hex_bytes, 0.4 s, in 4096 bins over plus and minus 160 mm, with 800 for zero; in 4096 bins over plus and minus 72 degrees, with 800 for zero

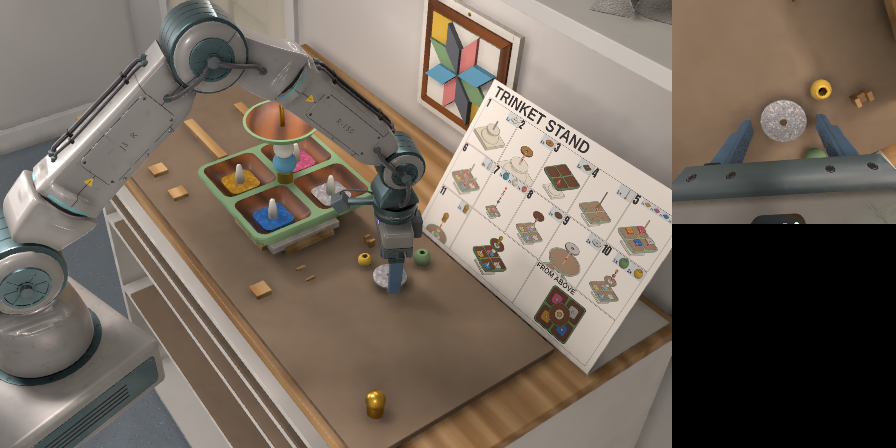R 91 953 1004, -1 100 0, -10 0 100, 77. Base. Camera 995, 0 65 76, 100 0 0

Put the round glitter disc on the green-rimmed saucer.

7F680084A8008008004D1800800800
